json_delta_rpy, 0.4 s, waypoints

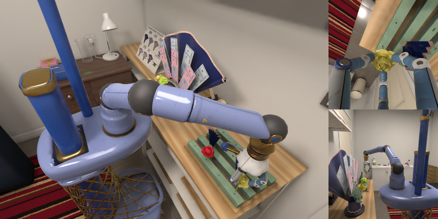R 373 -484 159, -1 1 -100, 100 -1 -1, 40, tips 0 -29 146, 24 14 146, -24 14 146. Base. Camera -6 -645 754, 34 68 -65, 89 -46 -2

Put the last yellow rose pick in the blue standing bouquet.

{"arm": {"position": {"x": -4.4, "y": 126.8, "z": 87.6}, "rotation": {"roll": 4.9, "pitch": -4.9, "yaw": 0.8}, "grip": 0.18, "thumb": {"thumb_x": 0.0, "thumb_y": 10.5, "thumb_z": -3.6}, "index": {"index_x": -11.0, "index_y": -6.7, "index_z": -4.4}, "middle": {"middle_x": 10.9, "middle_y": -6.7, "middle_z": -4.4}}, "base": {"forward": 0.0, "left": 0.1, "turn_left": 0.0}}
